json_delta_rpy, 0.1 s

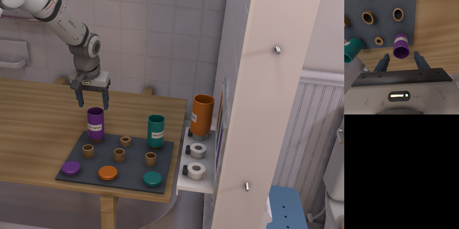R 739 20 153, 23 4 -97, -20 98 0, 69. Base. Camera -177 -507 735, 83 24 -50, 32 -95 7

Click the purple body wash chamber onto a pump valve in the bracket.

{"arm": {"position": {"x": 2.3, "y": 0.0, "z": -12.0}, "rotation": {"roll": 0.0, "pitch": 0.0, "yaw": 0.5}}}
